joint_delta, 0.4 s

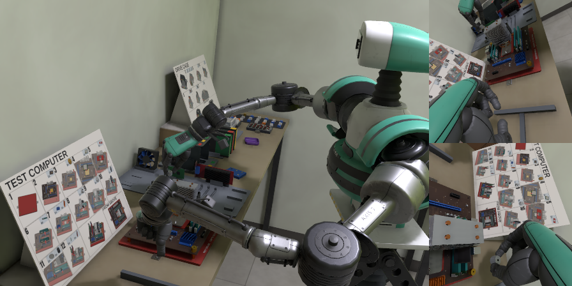R joints 75 60 -81 108 50 -53 17, 551 -208 983, 23 -25 -94, 80 59 4, 3, tips 15 34 124, 16 60 125, 6 45 63, -10 42 57, -22 42 51. L joints 60 47 -54 81 98 -75 -56, 526 194 967, -1 0 -100, -18 98 0, 8, tips 18 -30 107, 18 -64 108, 7 -44 74, -10 -41 66, -22 -39 60. Torso joints 320. Base. Camera 434 1057 1565, -1 -94 -35, -99 -3 10

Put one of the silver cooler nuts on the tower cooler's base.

R543384513562446318667497t502508497i501492497m500500500r500500500l500500500 L499499500499500501499499t501500499i500500500m500500500l500499500 T501 B500500500
